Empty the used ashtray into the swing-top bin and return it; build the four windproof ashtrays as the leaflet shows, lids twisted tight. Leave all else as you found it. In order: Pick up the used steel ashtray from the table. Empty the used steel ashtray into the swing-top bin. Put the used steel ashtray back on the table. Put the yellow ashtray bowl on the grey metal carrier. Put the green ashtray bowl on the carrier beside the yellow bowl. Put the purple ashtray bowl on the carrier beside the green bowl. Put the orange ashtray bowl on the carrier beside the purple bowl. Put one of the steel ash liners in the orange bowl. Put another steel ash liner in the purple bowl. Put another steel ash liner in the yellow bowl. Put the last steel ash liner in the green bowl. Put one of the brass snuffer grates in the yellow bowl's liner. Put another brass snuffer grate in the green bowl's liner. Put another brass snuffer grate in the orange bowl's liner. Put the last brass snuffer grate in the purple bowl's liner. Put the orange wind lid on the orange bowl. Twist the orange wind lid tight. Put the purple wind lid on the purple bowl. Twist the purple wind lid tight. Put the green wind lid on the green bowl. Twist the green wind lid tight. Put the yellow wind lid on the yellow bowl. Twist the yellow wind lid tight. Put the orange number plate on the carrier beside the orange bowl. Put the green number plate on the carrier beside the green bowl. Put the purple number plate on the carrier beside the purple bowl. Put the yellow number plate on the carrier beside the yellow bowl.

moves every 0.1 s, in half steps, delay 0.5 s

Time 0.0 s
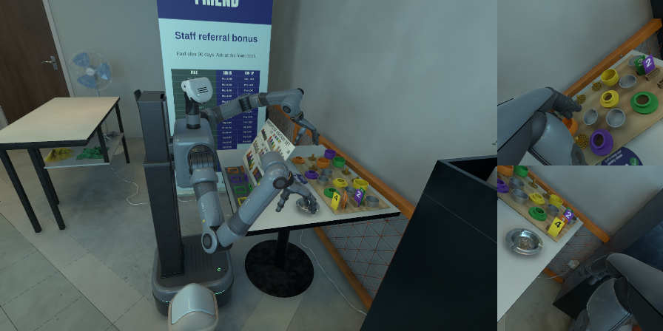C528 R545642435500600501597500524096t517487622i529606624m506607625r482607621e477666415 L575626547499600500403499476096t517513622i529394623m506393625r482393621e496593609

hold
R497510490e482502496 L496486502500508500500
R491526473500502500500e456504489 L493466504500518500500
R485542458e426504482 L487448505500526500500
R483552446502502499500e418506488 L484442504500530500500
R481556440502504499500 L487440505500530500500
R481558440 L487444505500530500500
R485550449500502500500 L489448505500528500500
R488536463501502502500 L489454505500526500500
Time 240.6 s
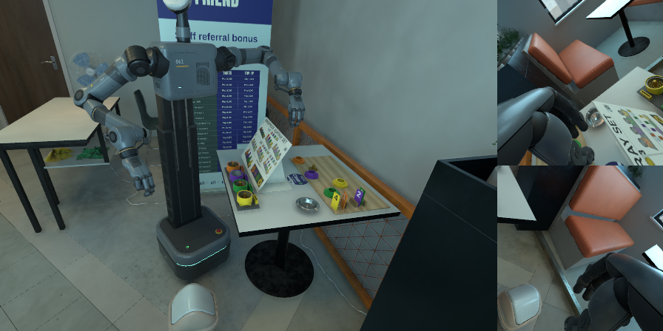C528 R404642454500600500571500429034t517522623i526572625m506572624r487540567e321578530 L557603553497600499478500598023t517473624i525434624m506434625r487459566e519534657

L566578540
L561582536
L560584530501498497500
L556590525
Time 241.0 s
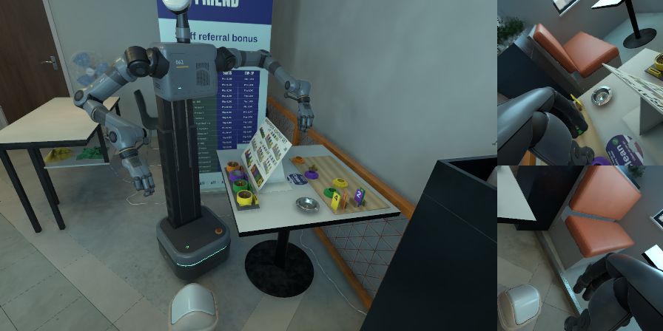C528 R404642453500600500571500429034t517522623i526572625m506572624r487540567e321579530 L573615566497600500474499597023t517473624i525434624m506434625r487459566e519540657

L552592523
L543592518
L534588514
L522574509
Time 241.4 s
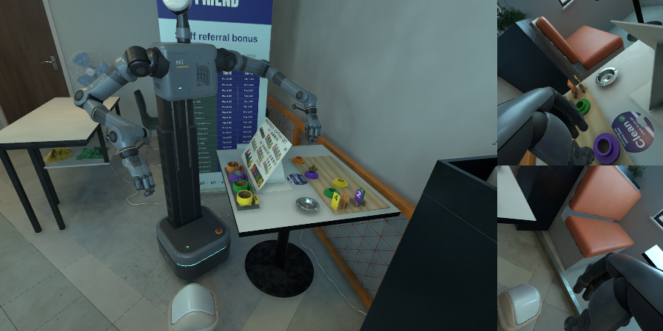C528 R404642454500600500571500429034t517522623i526572625m506572624r487540567e321578530 L585630574497600499473500596023t517473624i525434624m506434625r487459566e521554653

L512558505
L505534502
L503514501
hold
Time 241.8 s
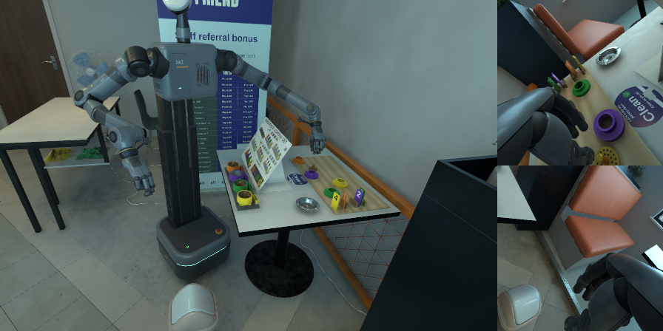C528 R404642454500600500571500429034t517522623i526572625m506572624r487540567e321579530 L598653580498600499472500596023t517473624i525434624m506434625r487459566e523570641

hold
L500500500
L498512496
L497522495502500499500
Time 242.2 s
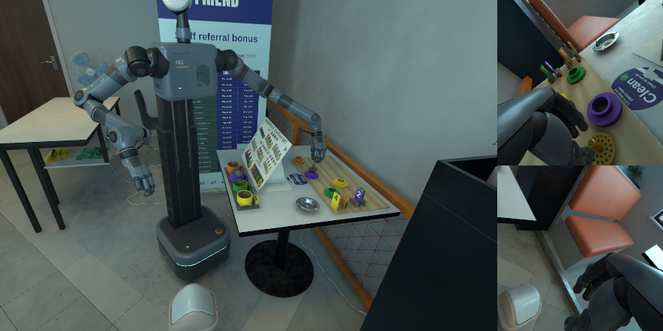C528 R404642453500600500571500429034t517522623i526572625m506572624r487540567e321579530 L601666581498600500472500596023t517473624i525434624m506434625r487459566e524577630

L498526496
L500524500t500496500i500502500m500503500
L500518500t500494500i500504500m500505500
L500510500m500505500
